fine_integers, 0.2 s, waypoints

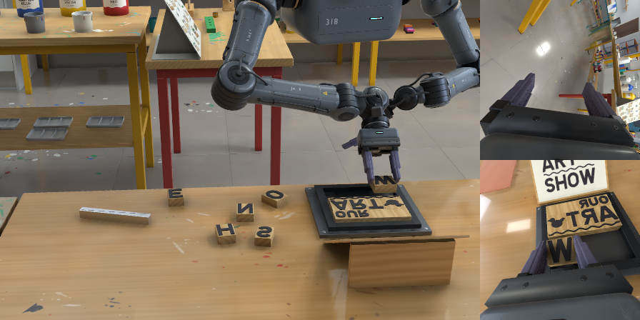R 477 -88 62, 76 -18 -62, -22 -97 0, 53. L 114 -42 41, -32 -81 -49, -70 -15 70, 94. Base. Camera 1776 -815 760, -88 25 -41, 28 96 -1
47708,-8833,6235,27249,-3064,13177,5259,11441,-4160,4149,18231,-10174,1627,9400,0,0,0

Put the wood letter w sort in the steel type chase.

47660,-8813,4606,27238,-3090,13317,4194,11452,-4156,4127,18231,-10175,1626,9400,2,9,-1
